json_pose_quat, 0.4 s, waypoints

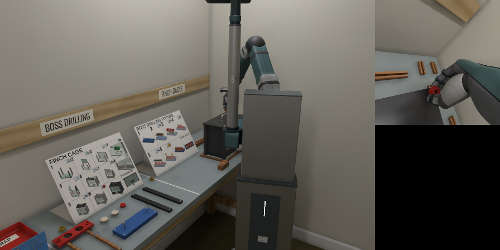R 570 288 243, -9 3 -100, 92 39 -7, 19, tips 15 29 125, 21 63 125, 4 64 125. Base. Camera -1445 12 798, 92 25 -31, 26 -97 -2
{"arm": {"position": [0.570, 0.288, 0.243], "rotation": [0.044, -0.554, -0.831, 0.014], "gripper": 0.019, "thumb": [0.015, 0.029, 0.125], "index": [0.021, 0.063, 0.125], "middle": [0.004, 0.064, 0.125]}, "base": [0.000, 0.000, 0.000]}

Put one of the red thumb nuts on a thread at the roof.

{"arm": {"position": [0.569, 0.288, 0.240], "rotation": [0.044, -0.554, -0.831, 0.015], "gripper": 0.004, "thumb": [0.015, 0.040, 0.122], "index": [0.021, 0.056, 0.123], "middle": [0.004, 0.060, 0.124]}}
